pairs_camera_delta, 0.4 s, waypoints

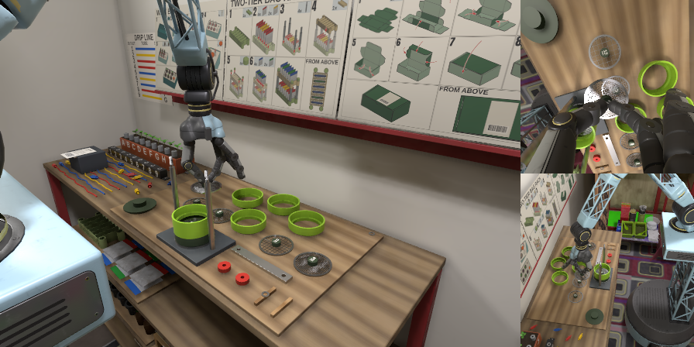R -153 6 929, 2 92 39, 90 -19 40, 0, tips 0 -11 176, 30 105 172, 0 12 178, -30 95 176. Base. Camera 1275, -2 -93 -38

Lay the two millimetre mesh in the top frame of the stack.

position x=+6 y=+26 z=-84 rotation rx=-0.5 ry=+2.8 rz=+1.3 thumb thumb_x=+0 thumb_y=+14 thumb_z=-7 index index_x=+0 index_y=+4 index_z=-2 middle middle_x=+0 middle_y=-23 middle_z=-11 ring ring_x=+0 ring_y=-1 ring_z=+0 | base forward=+0 left=+0 turn_left=-0.1
